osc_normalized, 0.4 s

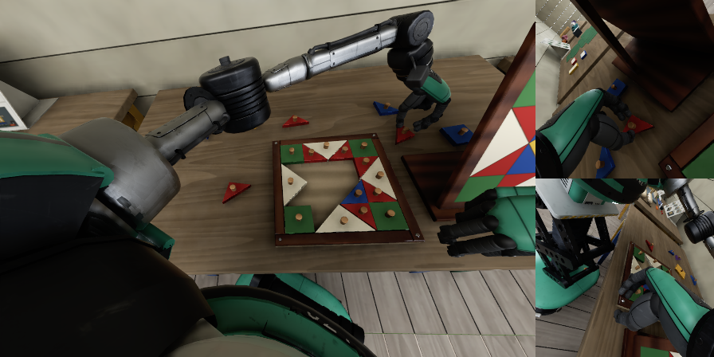R 336 -177 86, 0 0 -100, -33 94 0, 29, tips 15 25 124, 24 68 125, 6 69 125, -10 41 66, -22 39 60. L 636 -76 43, 0 0 -100, -28 96 0, 24, tips 15 -27 125, 24 -66 126, 7 -67 125, -10 -41 66, -22 -39 60. Base. Head 30 48. Camera 158 39 401, 41 33 -85, 48 -87 -11

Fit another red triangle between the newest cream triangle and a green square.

[0.000, 0.000, 0.000, 0.000, 0.000, 0.000, 0.40, 0.000, 0.000, 0.000, 0.000, 0.000, 0.000, 0.000, 0.000, 0.000, 0.000, 0.000, 0.000, 0.000, 0.000, 0.000, 0.001, 0.006, -0.075, 0.000, 0.000, 0.000, 0.83, 0.001, -0.031, 0.000, 0.000, 0.039, 0.001, 0.000, 0.033, 0.000, 0.000, 0.000, 0.000, 0.000, 0.000, 0.000, 0.000, 0.000, 0.000, 0.000, 0.000]
